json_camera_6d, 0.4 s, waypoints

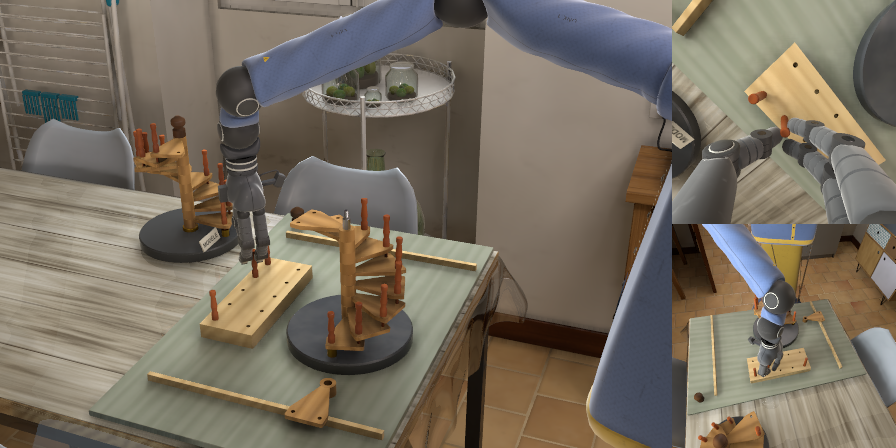R -173 55 1812, 3 88 47, 38 42 -82, 2, tips 0 -13 177, 15 14 179, -15 9 178. Base. Camera 1735, -3 -89 -46
{"arm": {"position": [-0.173, 0.055, 1.812], "rotation": [0.926, -0.201, 0.319, 0.376, 0.423, -0.825], "gripper": 0.002, "thumb": [0.000, -0.013, 0.177], "index": [0.015, 0.014, 0.179], "middle": [-0.015, 0.009, 0.178]}, "base": [0.000, 0.000, 0.000]}

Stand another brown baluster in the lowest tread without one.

{"arm": {"position": [-0.172, 0.024, 1.795], "rotation": [0.924, -0.202, 0.323, 0.380, 0.421, -0.823], "gripper": 0.000, "thumb": [0.000, -0.009, 0.175], "index": [0.015, 0.008, 0.177], "middle": [-0.015, 0.008, 0.177]}, "base": [0.000, 0.000, 0.000]}
